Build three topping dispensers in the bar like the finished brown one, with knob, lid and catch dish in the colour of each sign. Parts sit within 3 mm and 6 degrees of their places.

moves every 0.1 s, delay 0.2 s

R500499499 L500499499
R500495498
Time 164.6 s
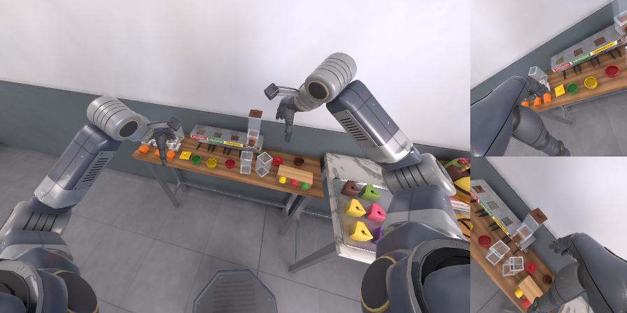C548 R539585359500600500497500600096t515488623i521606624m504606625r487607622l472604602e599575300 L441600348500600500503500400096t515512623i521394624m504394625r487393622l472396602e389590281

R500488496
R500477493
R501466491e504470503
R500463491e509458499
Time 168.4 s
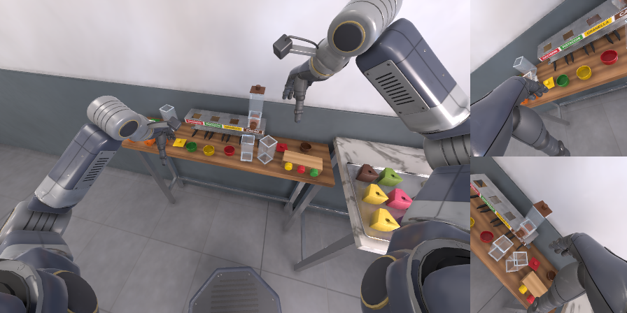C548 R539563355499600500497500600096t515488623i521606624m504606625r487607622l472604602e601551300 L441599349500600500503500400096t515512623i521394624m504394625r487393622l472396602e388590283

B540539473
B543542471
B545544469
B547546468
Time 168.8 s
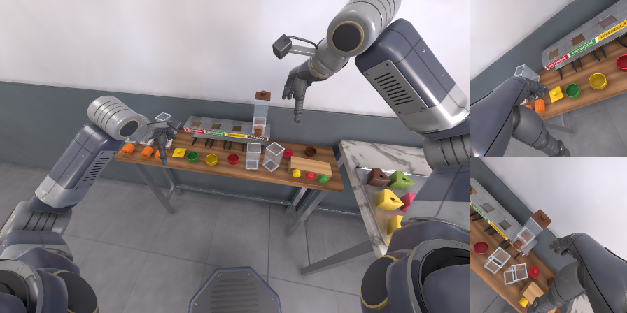C548 R539563354500600500497500600096t515488623i521606624m504606625r487607622l472604602e602551299 L441600349500600500503500400096t515512623i521394624m504394625r487393622l472396602e390590282

B547546468
B546544469
B543541471
B539538474
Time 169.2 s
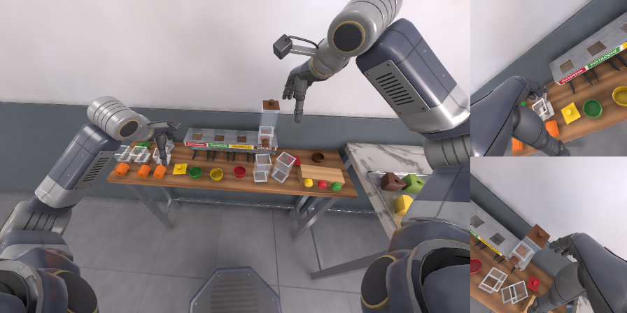C548 R540563354500600500497500600096t515488623i521606624m504606625r487607622l472604602e603551298 L442600348500600500503500400096t515512623i521394624m504394625r487393622l472396602e390590282

B533533477
B527527481
B520520486
B512512492
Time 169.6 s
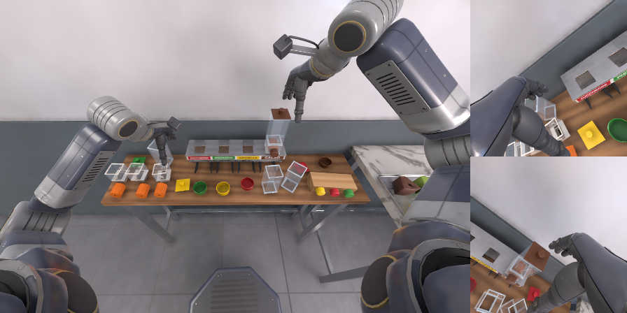C548 R540563354500600500497500600096t515488623i521606624m504606625r487607622l472604602e603551298 L442600348500600500503500400096t515512623i521394624m504394625r487393622l472396602e390590281

hold
R503499497
hold
hold
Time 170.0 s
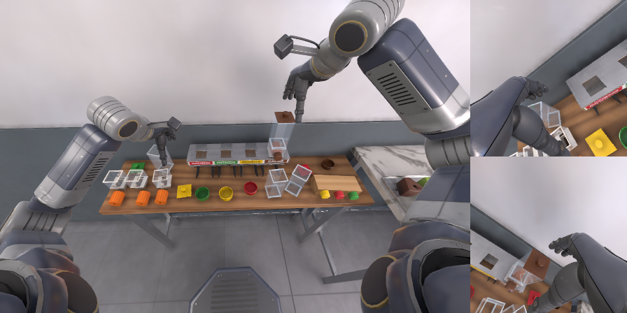C548 R540563353500600500497500600096t515488623i521606624m504606625r487607622l472604602e603551298 L442600348500600500503500400096t515512623i521394624m504394625r487393622l472396602e390590281

hold
hold
hold
hold
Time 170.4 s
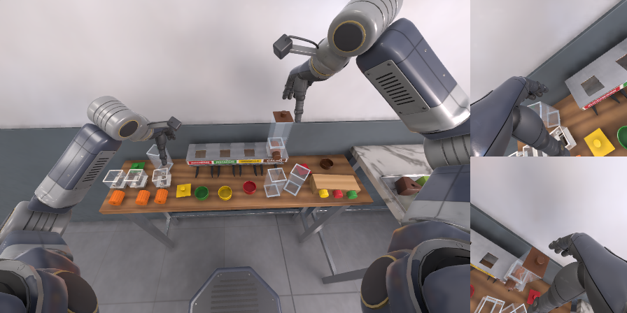C548 R539563354500600500497500600096t515488623i521606624m504606625r487607622l472604602e602551298 L442600348500600500503500400096t515512623i521394624m504394625r487393622l472396602e390590281

hold
hold
Li501500500r500508501l500501501
Li502500500m501500500r500538496l502520507
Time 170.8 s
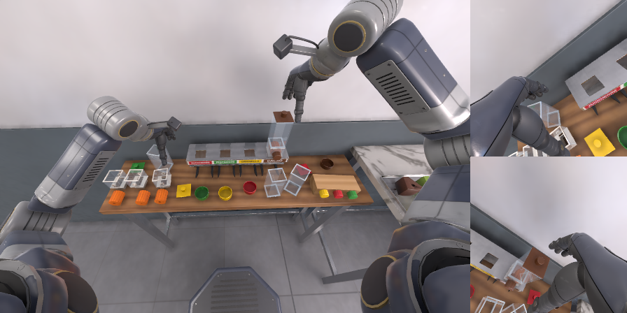C548 R539563354500600500497500600096t515488623i521606624m504606625r487607622l472604602e602551299 L441600348500600500503500400096t515512623i521394624m504394625r487393622l472396602e389590282

Li502500500m502500500r502562471l505552498
Lr502552451l507562471
Lr503525452l505540452
hold
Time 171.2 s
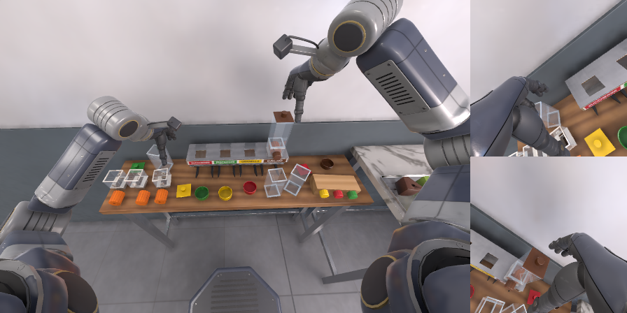C548 R539563354500600500497500600096t515488623i521606624m504606625r487607622l472604602e602551299 L442600348500600500503500400096t515512623i523394624m506394625r489456593l477449599e390590282

Ll500499483
Ll501500498
R504502497 L495502499t500492501i500511501m500508500r500500499l500499498
R512506494 L485507498t500488501i500515501m500512500
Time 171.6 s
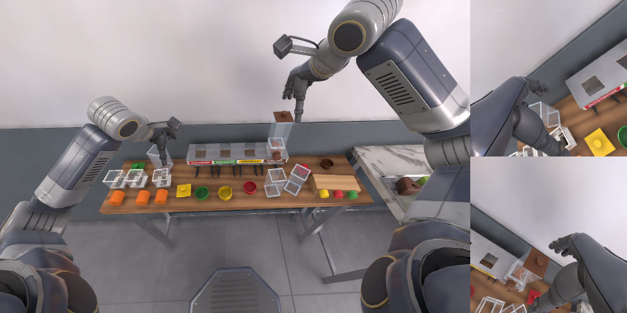C548 R539563354500600500497500600096t515488623i521606624m504606625r487607622l472604602e602551299 L442600348500600500503500400096t515512623i523394624m506394625r490460567l479462561e390590282

R524512490 L473513497t500487501i501513500m500512500
R535518485 L460518496500501500500t500495500i501504500m500510500
R541521482e526526466 L453521495t500494500i500502500m500505500e491516460
R542523481e525527462 L450521494501501500500t500497500i500502500m500501500e494514461
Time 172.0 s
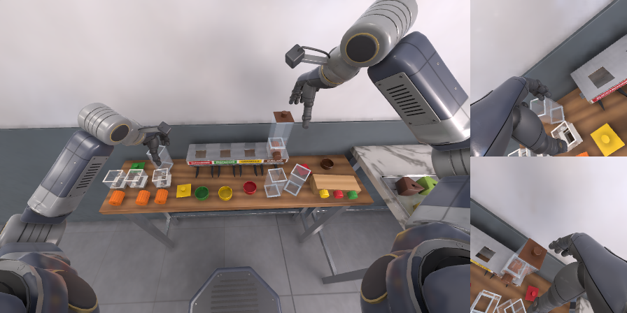C548 R549568350500600500497500600096t515488623i521606624m504606625r487607622l472604602e609558291 L430605348500600500503500400075t515499624i524410625m506408625r490460566l478461560e387596272

R541524481e521529460 L450522495501502500500t500490500i500506500m500502500r500499498l501500499e498514465
R541524482e516530459 L451524496t500497500i500502500r500499500l501500500e500512470
R542524482e512530457 L456525497500501500500t500501500i500499500m500501500
R542525482e508530456 L462525498500501501500r500500501
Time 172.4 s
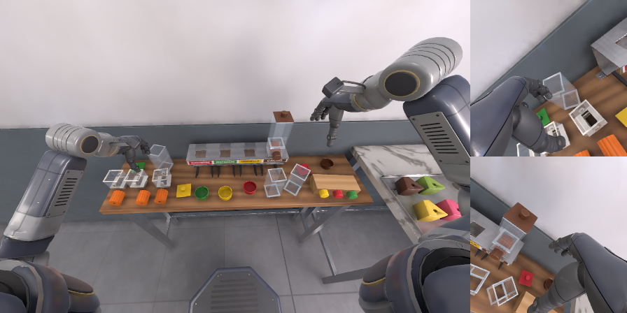C548 R567578342500600500497500600096t515488623i521606624m504606625r487607622l472604602e618570273 L408615347501600500501500400064t515492624i524414625m506411625r490460565l479461559e385602256

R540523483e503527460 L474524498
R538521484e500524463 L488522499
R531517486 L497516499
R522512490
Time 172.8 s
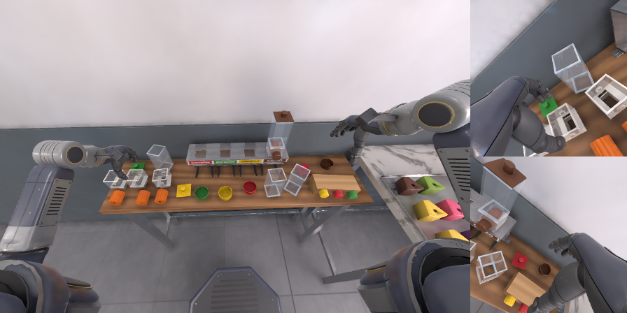C548 R585589335500600500497500600096t515488623i521606624m504606625r487607622l472604602e620583255 L397626346500600500499500400069t515495624i524412625m506411625r490460566l479461560e387606250

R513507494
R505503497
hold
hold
